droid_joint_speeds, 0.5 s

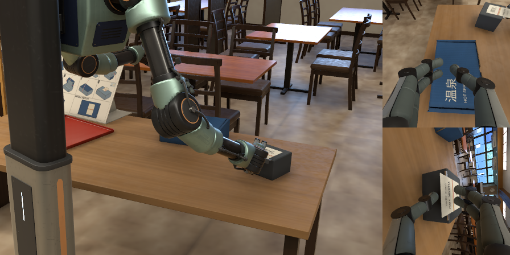R joints -13 29 72 125 -37 -97, 488 -344 82, 81 47 -35, 41 -2 91, 27, tips 0 -23 145, 12 22 146, -12 21 146. L joints 25 2 70 48 -74 15, 631 92 182, 34 -68 -64, -92 -39 -7, 11, tips 0 15 146, 12 -14 147, -12 -14 147. Torso joints 866. Base. Camera -816 -1182 715, 71 62 -33, 66 -75 3

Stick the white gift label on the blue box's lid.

[0.00, 0.00, 0.00, 0.00, 0.00, 0.00, 0.90, 0.000, 0.011, 0.000, 0.000, -0.010, 0.000, 0.000, -0.010, 0.000, 0.00, 0.00, 0.00, 0.00, 0.00, 0.00, 0.91, 0.000, 0.000, 0.000, 0.000, 0.000, 0.000, 0.000, 0.000, 0.000, 0.000, 0.000, 0.000, 0.000]
